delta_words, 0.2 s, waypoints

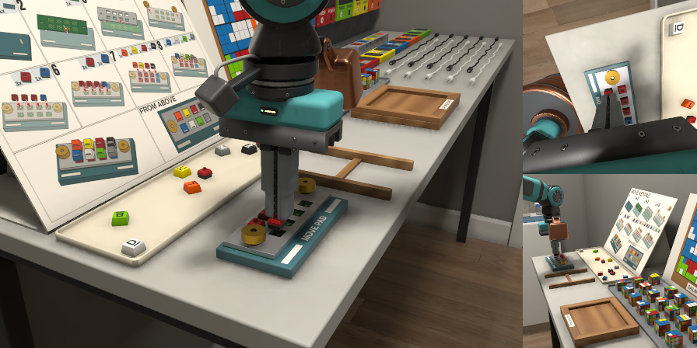R 17 243 476, 0 100 0, -89 0 46, 3. Camera 293, 0 40 92, 100 1 0

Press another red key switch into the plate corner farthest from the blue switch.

R down 24 ccw 1 close 2
